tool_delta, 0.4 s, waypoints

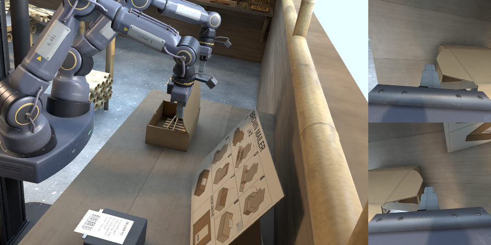R 55 506 1050, 4 98 21, -20 21 -96, 0. L 137 507 1443, -3 98 -20, -19 -20 -96, 0. Base. Camera 691, 6 45 89, 99 -13 0

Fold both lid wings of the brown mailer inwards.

R500492502500500500500 L499507502500500500500 B500500500
